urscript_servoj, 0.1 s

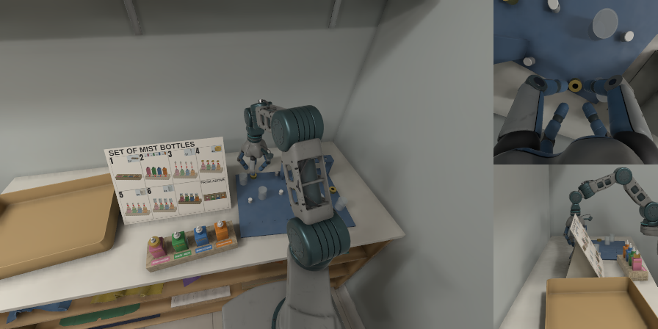R joints 21 -29 34 87 0 59 -63, 649 3 76, 0 0 -100, 31 95 0, 45, tips 0 -32 158, 32 0 157, 0 32 158, -33 0 157. Torso joints 543. Base. Camera 21 148 719, 71 -13 -70, -18 -98 0
servoj([0.3660, -0.5049, 0.5860, 1.5243, -0.0077, 1.0330, -1.1082])
rq_move(183)
set_thumb([0.000, -0.032, 0.158])
set_index([0.032, 0.000, 0.157])
set_middle([0.000, 0.032, 0.158])
set_ring([-0.033, 0.000, 0.157])
set_torso([0.543])
set_base([0.000, 0.000, 0.0000])

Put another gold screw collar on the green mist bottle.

servoj([0.3677, -0.5079, 0.5921, 1.5334, -0.0058, 1.0150, -1.1073])
set_index([0.033, 0.000, 0.157])
set_middle([0.000, 0.032, 0.157])
set_ring([-0.032, 0.000, 0.157])
set_base([0.000, 0.000, -0.0003])
